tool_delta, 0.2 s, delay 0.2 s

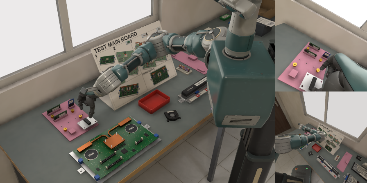R -221 917 1012, -16 98 -13, -67 -1 74, 33, tips 15 14 125, 15 80 125, 6 44 75, -10 40 66, -21 39 59. Base. Camera 1802, 0 63 78, 100 0 0

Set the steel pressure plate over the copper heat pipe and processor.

R496498520501500499501t500500500i500500500m500500500r501500500l500500500 B500500500
